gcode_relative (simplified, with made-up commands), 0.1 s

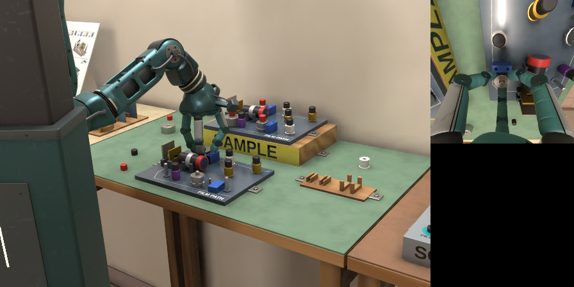R 310 -230 33, 0 0 -100, -49 87 0, 25, tips 0 -21 152, 18 10 152, -18 10 152. Base. Camera -840 -434 480, 93 14 -35, 13 -99 -6

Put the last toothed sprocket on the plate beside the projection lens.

G91 G1 X0.0 Y-0.1 Z-0.5 A0.0 B0.0 C0.0 S10.0
